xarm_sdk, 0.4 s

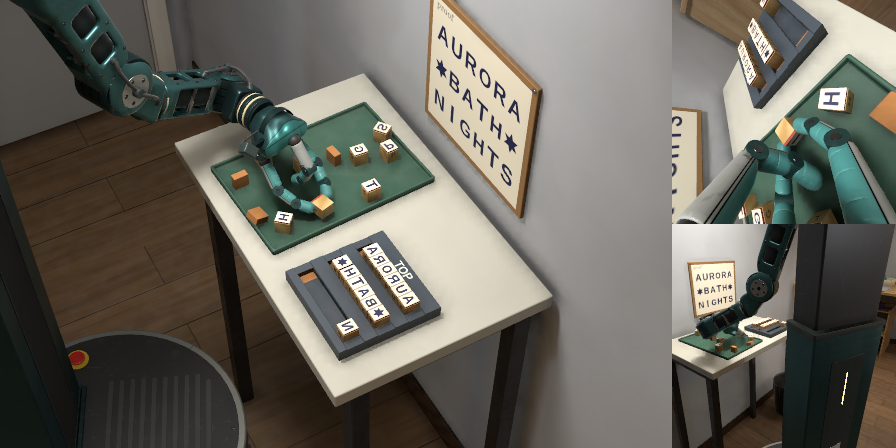R 431 49 44, 50 -60 -62, -40 47 -79, 32, tips 0 30 107, 19 11 156, -19 11 157. Base. Camera 391 -1190 1357, 4 67 -74, 100 -8 -2
arm.set_servo_cartesian([430.8, 49.4, 44.4, -128.1, -0.1, -140.0])
arm.set_gripper_position(183)
arm.move_thumb(0.0, 29.6, 106.7)
arm.move_index(18.7, 10.8, 156.3)
arm.move_middle(-18.7, 10.8, 156.8)
base.move(0.0, 0.0, 0.0)

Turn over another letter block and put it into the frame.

arm.set_servo_cartesian([433.0, 40.2, 85.1, -131.1, 5.1, -144.5])
arm.set_gripper_position(99)
arm.move_index(5.1, 3.0, 150.6)
arm.move_middle(-5.3, 3.2, 151.3)
